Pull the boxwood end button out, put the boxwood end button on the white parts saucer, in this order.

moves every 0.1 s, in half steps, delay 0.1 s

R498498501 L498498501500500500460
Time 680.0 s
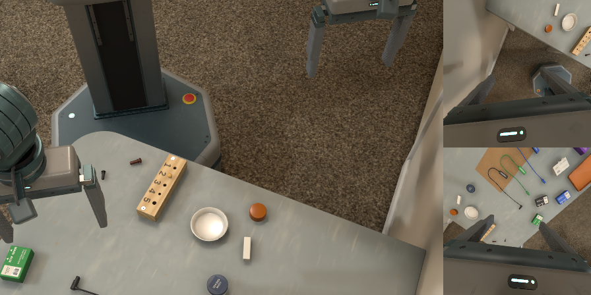C556 R438685340500600500402500481128e368630388 L556676414500600500402500481128e587622492

L486500498500500500460
L467506493500500500460
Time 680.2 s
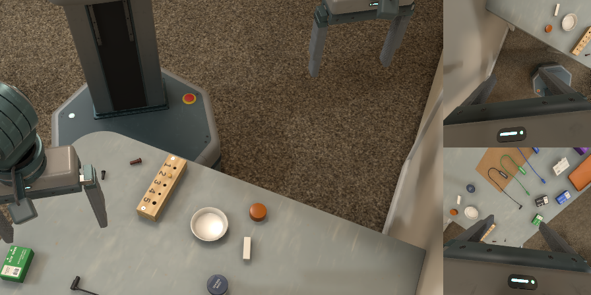C556 R438685340500600500402500481128e368630388 L555676414500600500402500481090e587622492

L440512485500500500460
L417518479500500500460
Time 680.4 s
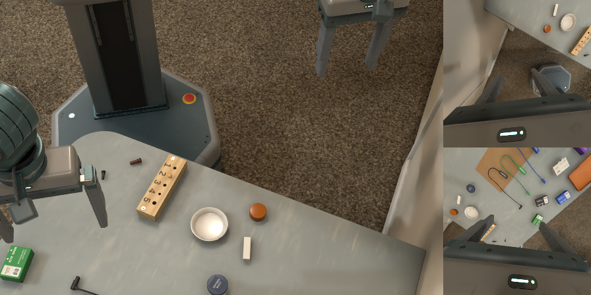C556 R438685340500600500402500481128e368630388 L551677413500600500402500481051e586621490

L399522474500500500475e472472438
L387526472
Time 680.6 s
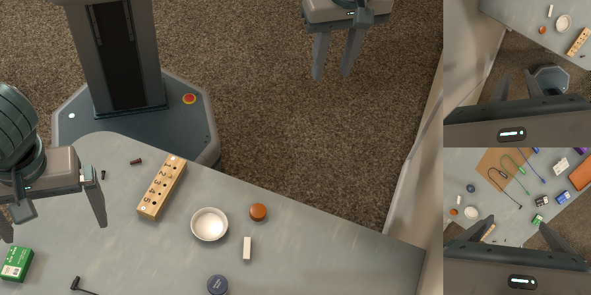C556 R438685340500600500402500482128e368630388 L543679410500600500402500481026e584619485

L383528471
L382530471
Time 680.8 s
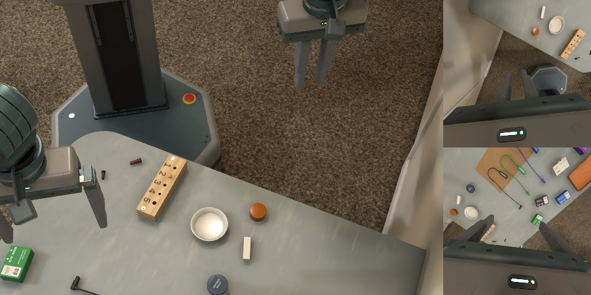C556 R438685340500600500402500482128e368630388 L533682408500600500402500481026e580616478

L384532469e452478414
L384534469e446478412
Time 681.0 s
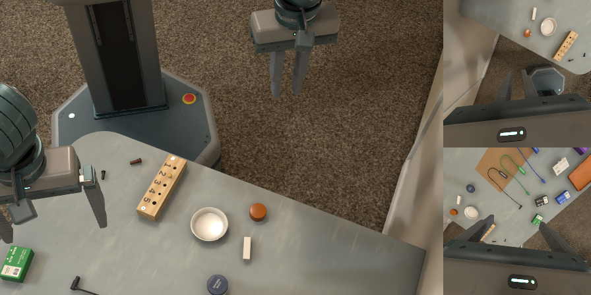C556 R438685340500600500402500482128e368630388 L523685405500600501402500481026e576614471

L386536470e440482410
L385540472e436490409
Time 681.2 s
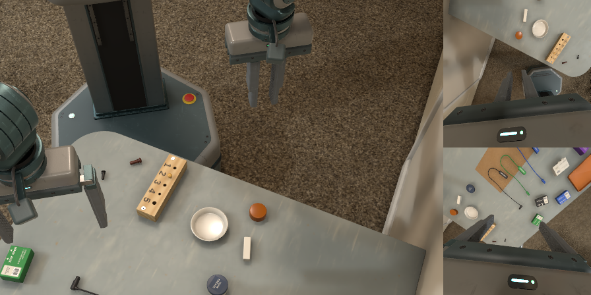C556 R438685340500600500402500482128e368630388 L513688402500600501402500481026e571612463

L386542470e434496411
L388546470e431500412
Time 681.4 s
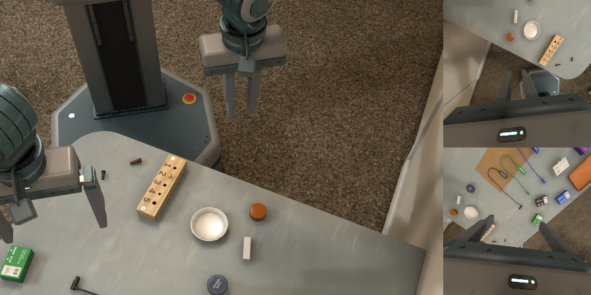C556 R438685340500600500402500482128e368630388 L503692400500600501402500481026e565611455

L390550471498500499500
L394556472
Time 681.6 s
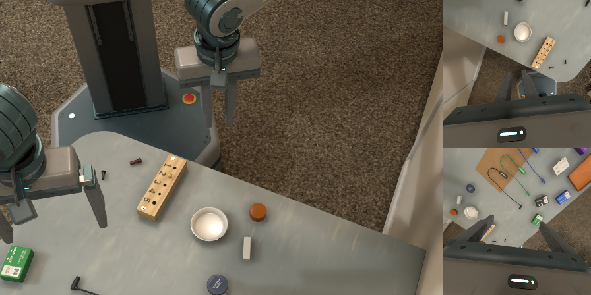C556 R438685340500600500402500482128e368630388 L493696397500600501402500481026e559611448

R499498504 L399562474
L407572476
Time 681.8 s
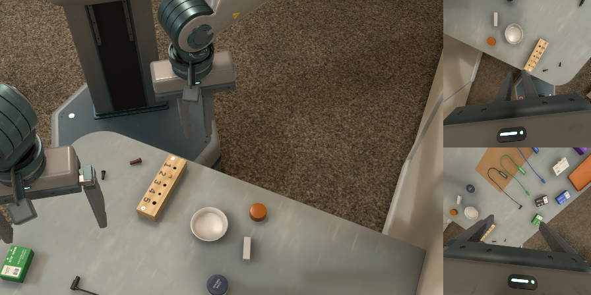C556 R438685340500600500402500482128e368630388 L484702394501600501402501481026e552612440

L428576482
L451574488e458538451
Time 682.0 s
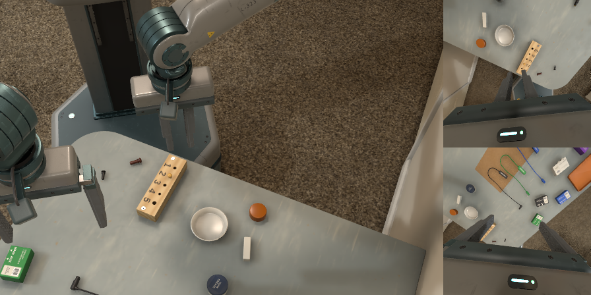C556 R438685340500600500402500482128e368630388 L477709392501600501402501481026e546616434

L474560495e478534469
L490544499e490524483
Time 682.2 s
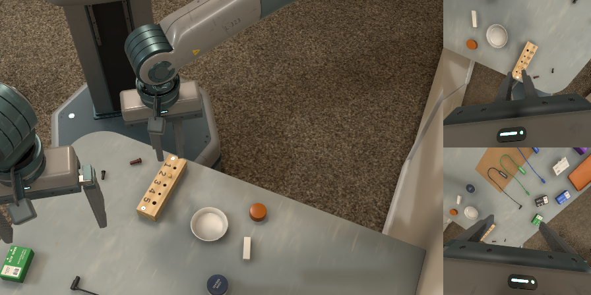C556 R438685340500600500402500481128e368630388 L474715391501600501402501481026e543618431

L498528501
L499514502
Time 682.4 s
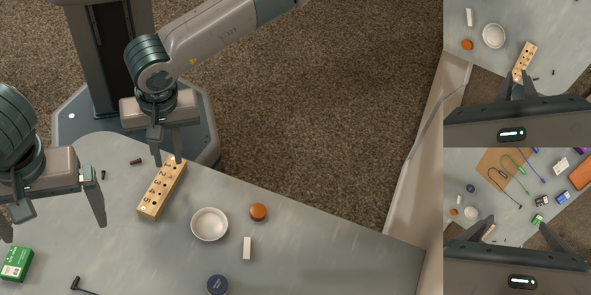C556 R438685340500600500402500482128e368630388 L474718391500600500402501481026e543620430

L499506502
hold
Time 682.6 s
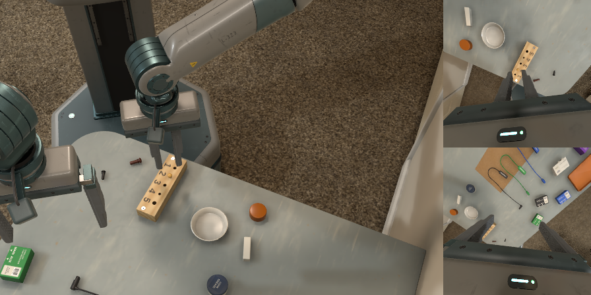C556 R438685340500600500402500482128e368630388 L474719391500600500402500481026e543620430

L499500502
hold
hold
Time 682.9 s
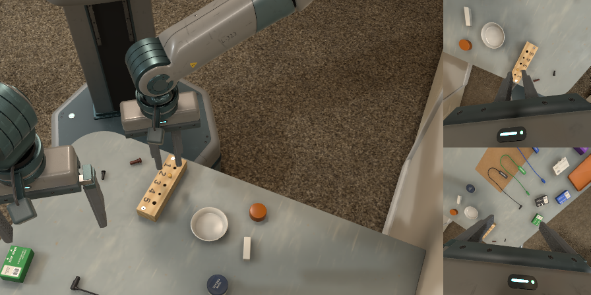C556 R438685340500600500402500482128e368630388 L474719392500600500402500481026e543620430

hold
hold
L499496504
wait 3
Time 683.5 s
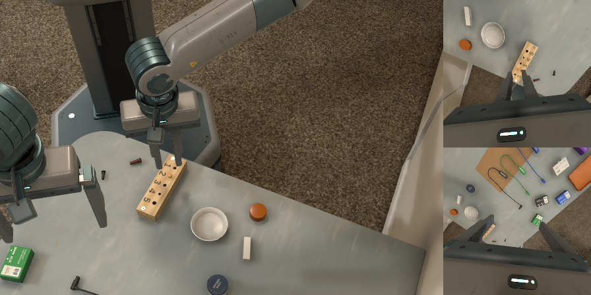C556 R438685340500600500402500482128e368630388 L474719392500600500402500481026e543620430

L499514502
L498530501
L497544503
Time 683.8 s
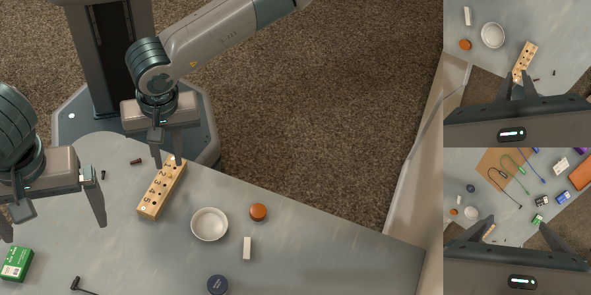C556 R438685340500600500402500482128e368630388 L474720392500600500402500481026e543622429

L498546501
L499542502
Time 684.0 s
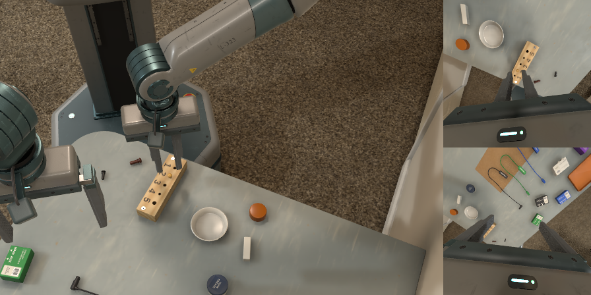C556 R438685340500600500402500482128e368630388 L474724392500600500402500481026e543624428

L499534502499500502500
L499524502
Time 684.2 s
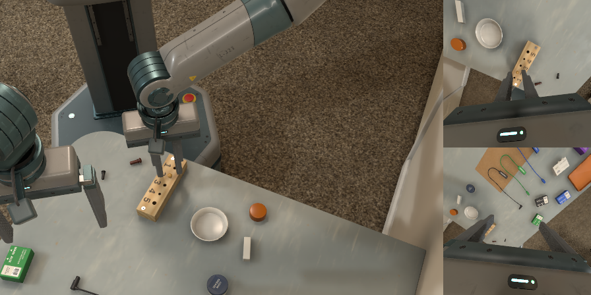C556 R438685340500600500402500482128e368630388 L474728392500600500402500481026e543626427

L499516502
hold
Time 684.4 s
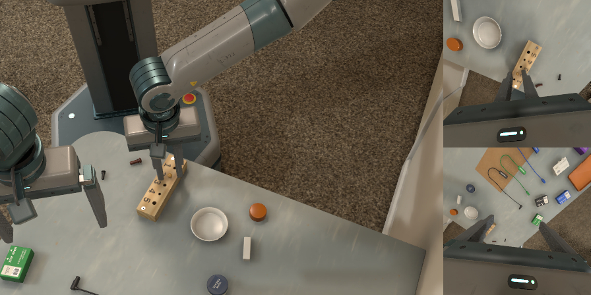C556 R438685340500600500402500482128e368630388 L474730392500600500402500481026e543628427

hold
hold
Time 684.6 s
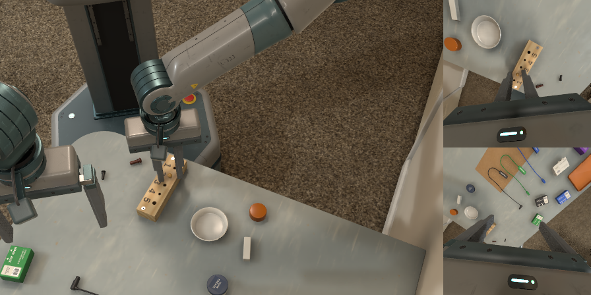C556 R438685340500600500402500482128e368630388 L474731392500600500402500481026e543628427

L499498502500500500474
hold
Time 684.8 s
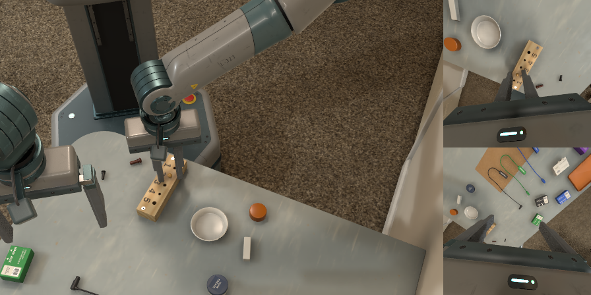C556 R438685340500600500402500482128e368630388 L474731392500600500402500481017e543628427

hold
hold
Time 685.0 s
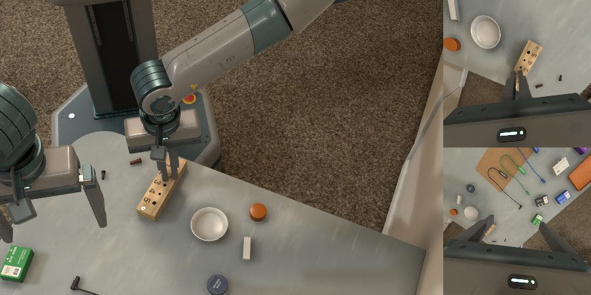C556 R438685340500600500402500482128e368630388 L473731392499600500402499481008e543628427

R499498502
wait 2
L499496502
L499492502
L499486502e496488501
L499480502e494488500
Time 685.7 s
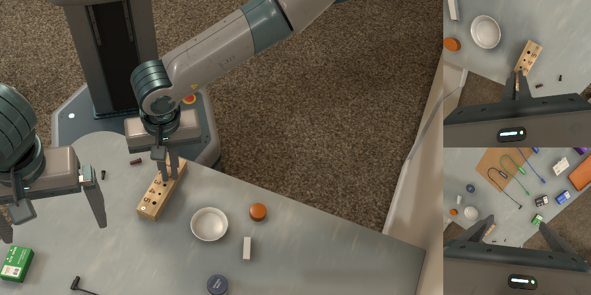C556 R438685340500600500402500482128e368630388 L473731392499600500402499481008e543628427

L499472502
L499466502
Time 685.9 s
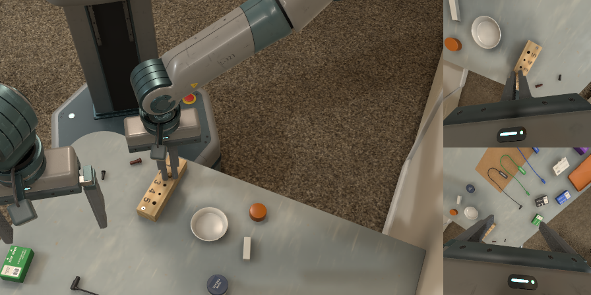C556 R438685340500600500402500481128e368630388 L473729392500600500402500481008e543626427

L499462502
L499464502
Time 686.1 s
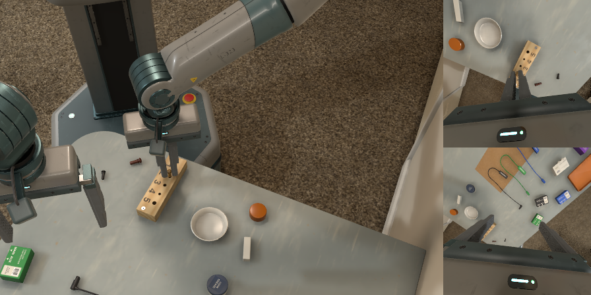C556 R438685340500600500402500481128e368630388 L473726392499600500402500481008e543624428

L498474501
hold
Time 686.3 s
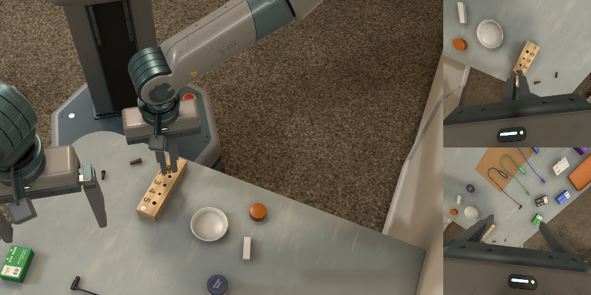C556 R438685340500600500402500482128e368630388 L473723392500600500402500481008e543623429

hold
L499498502
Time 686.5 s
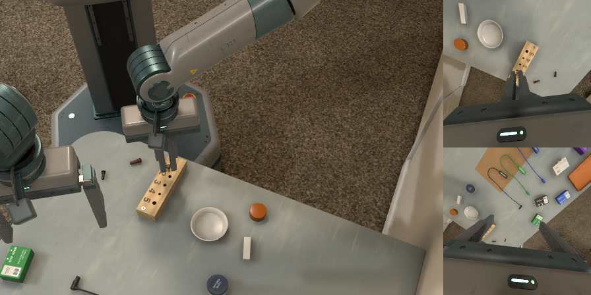C556 R438685340500600500402500482128e368630388 L473723392500600500402500481008e543623429

hold
L502496501
L512488489
L522480473
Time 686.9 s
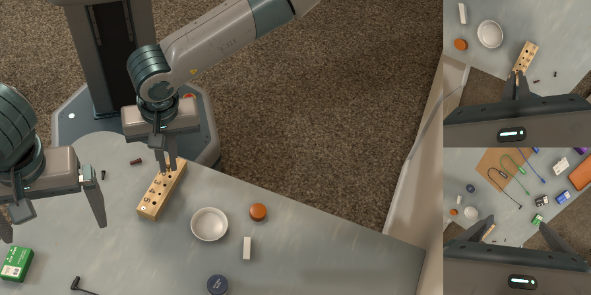C556 R438685340500600500402500482128e368630388 L473722392500600500402500481008e544623429

L541476451
L556480435e511506505
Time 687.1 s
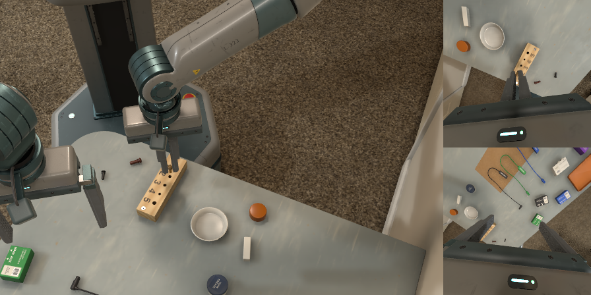C556 R438685340500600500402500482128e368630388 L476721389499600500402500481008e545623430

L569492418
L573506410
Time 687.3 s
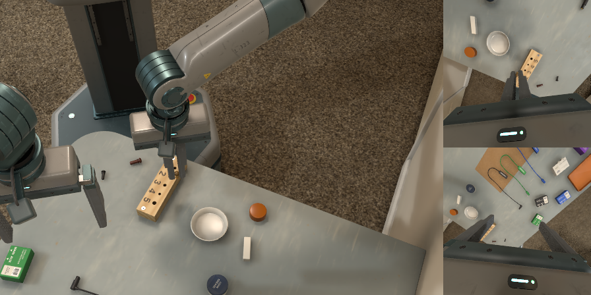C556 R438685340500600500402500482128e368630388 L481719382499600501402499481008e546623430

L566526421
L553538436
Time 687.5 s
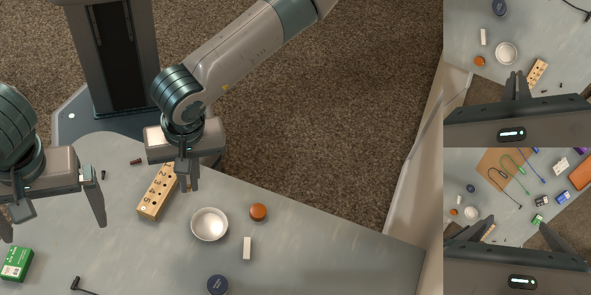C556 R438685340500600500402500482128e368630388 L487720374499600501402499481008e547627430

L534540460
L519536478
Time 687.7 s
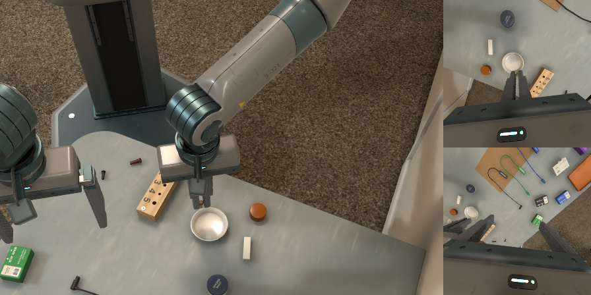C556 R438685340500600500402500482128e368630388 L492724369499600501402499481008e547630429

L506522493
hold
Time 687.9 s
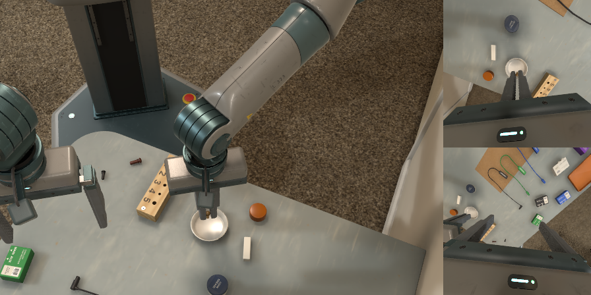C556 R438685340500600500402500482128e368630388 L493727367499600501402500481008e547632428

L500500500498500499500
hold
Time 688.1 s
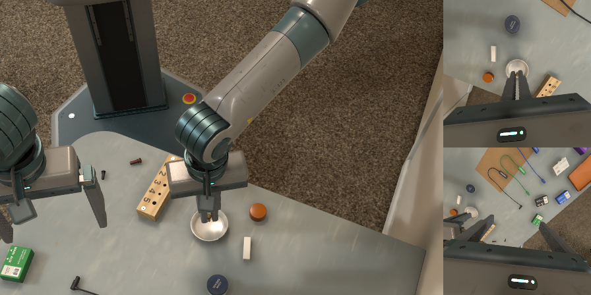C556 R438685340500600500402500482128e368630388 L493728367500600500402500481008e547632428

hold
L499500502
L498502501
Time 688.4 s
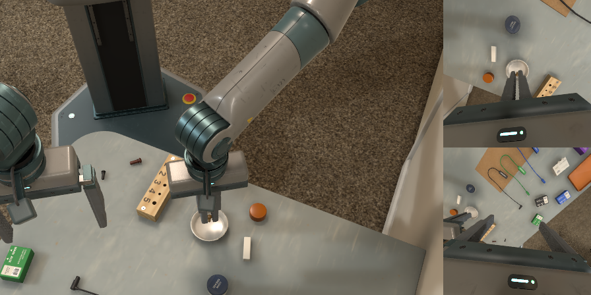C556 R438685340500600500402500482128e368630388 L494728367500600500402500481008e547632428

L498506501e491504493
L499510502e491504493
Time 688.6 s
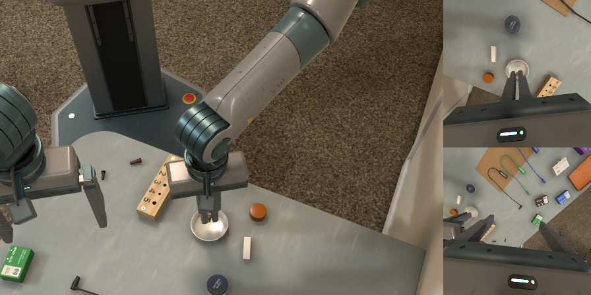C556 R438685340500600500402500482128e368630388 L493728367500600500402500481008e547633428

L499510502
L499510502
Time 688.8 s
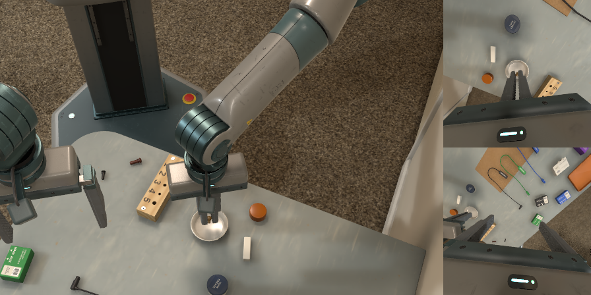C556 R438685340500600500402500482128e368630388 L494730367500600500402500481008e546632428

L499510502
L499512502
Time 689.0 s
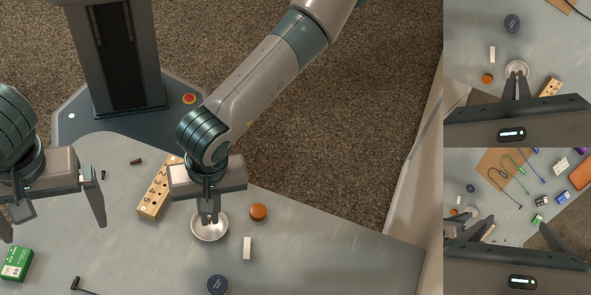C556 R438685340500600500402500482128e368630388 L494731367500600500402500481008e546633428

L499512502
L497510503
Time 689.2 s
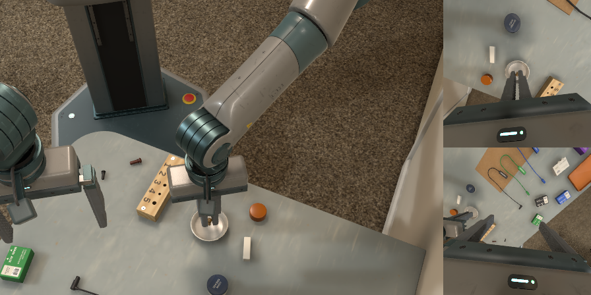C556 R438685340500600500402500482128e368630388 L494732367500600500402500481008e546634427

L498506501
L499504502
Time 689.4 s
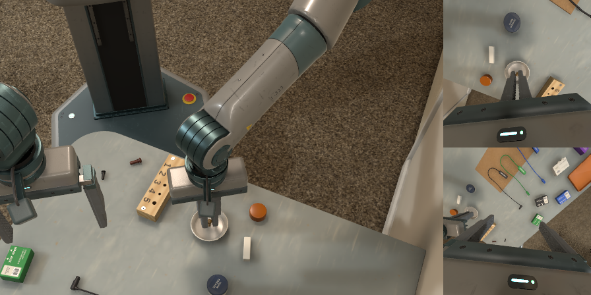C556 R438685340500600500402500482128e368630388 L493733367500600500402500481008e546634427

L499502502
L499502502
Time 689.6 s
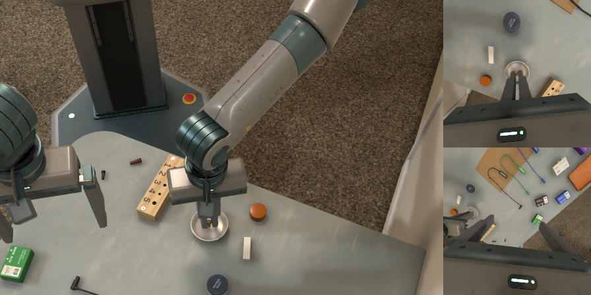C556 R438685340500600500402500482128e368630388 L493733367500600500402500481008e546635427

L499504502
hold
L499498502
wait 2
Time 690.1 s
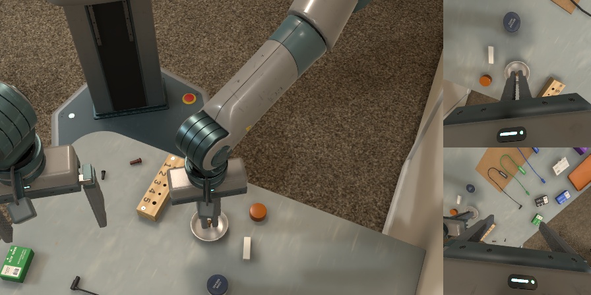C556 R438685340500600500402500482128e368630388 L493733367500600500402500481008e546635427

hold
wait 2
L499498502500500500514
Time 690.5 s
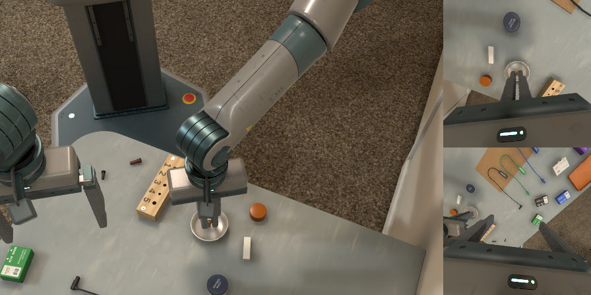C556 R438685340500600500402500482128e368630388 L493733367500600500402500481008e546635427

hold
hold
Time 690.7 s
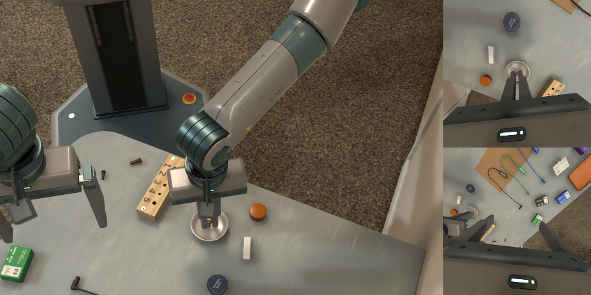C556 R438685340500600500402500482128e368630388 L494733367500600500402500481022e546635427

hold
L499490502
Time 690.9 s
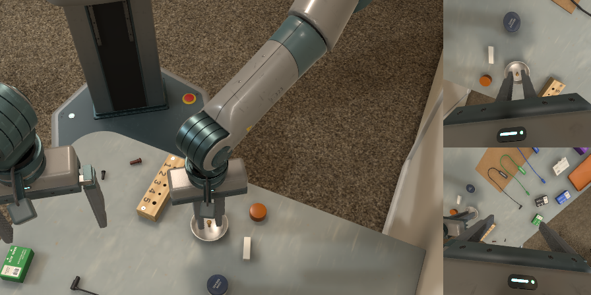C556 R438685340500600500402500482128e368630388 L494733367500600500402500481022e546635427

L499478502
L498456501
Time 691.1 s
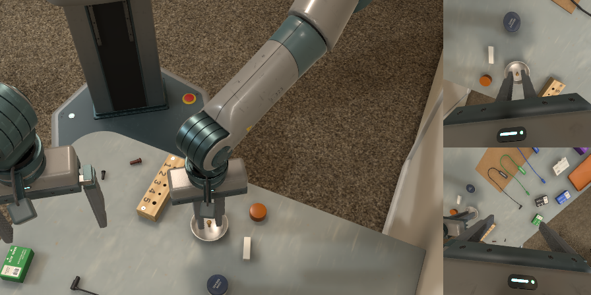C556 R438685340500600500402500482128e368630388 L494733367500600500402500481022e547634427

L497434503
L497414503
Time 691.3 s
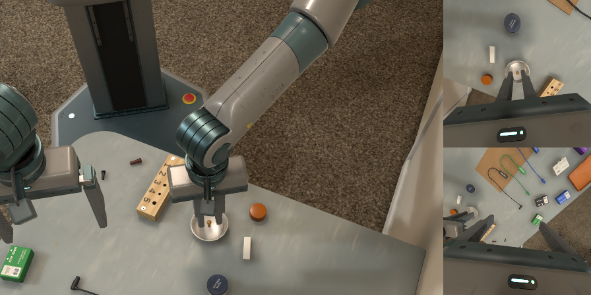C556 R438685340500600500402500482128e368630388 L494729367500600500402500481022e547632428

L499402502e495452511
L499408502
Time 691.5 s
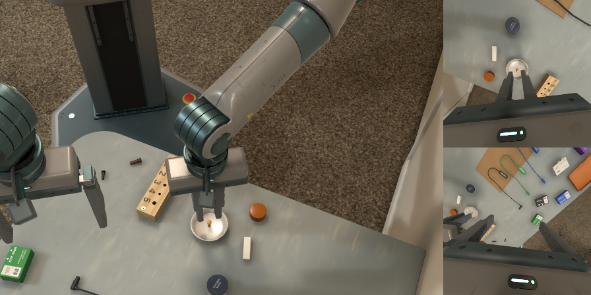C556 R438685340500600500402500482128e368630388 L493721367500600500402500481022e547628430

L499422502
L499446502
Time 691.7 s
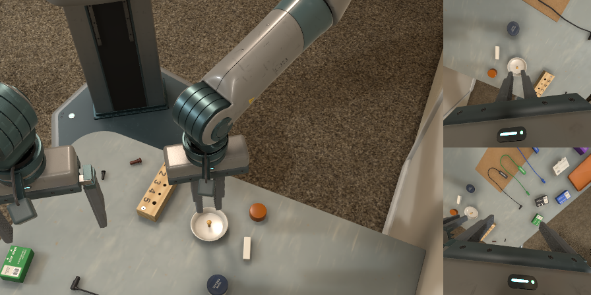C556 R438685340500600500402500482128e368630388 L493713367500600500402500481022e547623431

hold
hold
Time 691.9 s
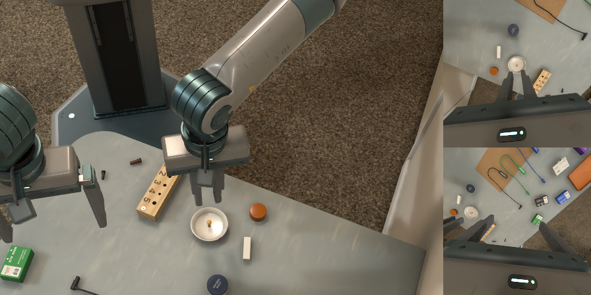C556 R438685340500600500402500482128e368630388 L493709367500600500402500481022e547622432

hold
hold
